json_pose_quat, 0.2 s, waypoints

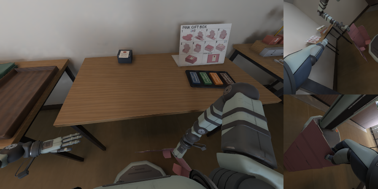R 232 -261 557, 12 -13 -98, -63 76 -18, 0, tips 14 35 104, 16 45 105, 3 42 105, -10 40 101. L 305 352 714, 12 -42 -90, -24 87 -43, 25, tips 47 -87 62, 23 -120 82, 3 -129 85, -15 -121 82. Base. Camera 130 -8 1301, 64 -7 -76, -11 -99 0
{"right": {"position": [0.232, -0.261, 0.557], "rotation": [0.036, -0.339, 0.937, -0.081], "gripper": 0.000, "thumb": [0.014, 0.035, 0.104], "index": [0.016, 0.045, 0.105], "middle": [0.003, 0.042, 0.105], "ring": [-0.010, 0.040, 0.101]}, "left": {"position": [0.305, 0.352, 0.714], "rotation": [0.032, -0.131, 0.966, -0.219], "gripper": 0.025, "thumb": [0.047, -0.087, 0.062], "index": [0.023, -0.120, 0.082], "middle": [0.003, -0.129, 0.085], "ring": [-0.015, -0.121, 0.082]}, "base": [0.000, 0.000, 0.000]}

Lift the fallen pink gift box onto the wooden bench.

{"right": {"position": [0.252, -0.279, 0.615], "rotation": [-0.002, -0.263, 0.965, 0.022], "thumb": [0.015, 0.065, 0.087], "index": [0.017, 0.026, 0.095], "middle": [0.004, 0.031, 0.099], "ring": [-0.010, 0.039, 0.101]}, "left": {"rotation": [0.033, -0.129, 0.966, -0.219], "gripper": 0.024, "index": [0.023, -0.122, 0.081], "ring": [-0.015, -0.122, 0.082]}}
